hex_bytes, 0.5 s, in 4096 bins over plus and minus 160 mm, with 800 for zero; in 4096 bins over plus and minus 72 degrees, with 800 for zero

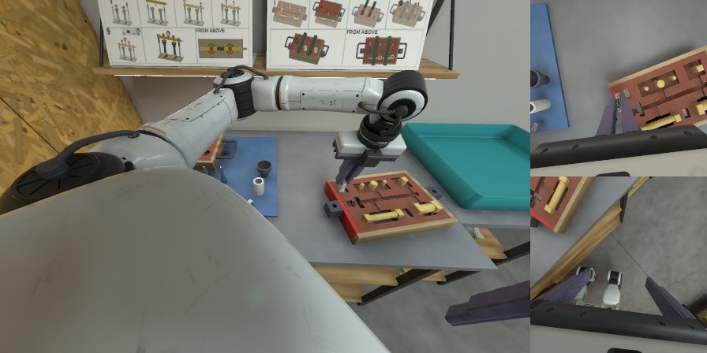R 303 302 -22, 0 100 0, 61 0 -79, 128. L 224 367 348, 1 98 21, 100 0 -6, 11. Base. Head 52 46. Camera 468, 0 71 70, 100 0 0

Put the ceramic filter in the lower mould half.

80080080080080080000064AA6083184C7F16C0FFF800800800800800
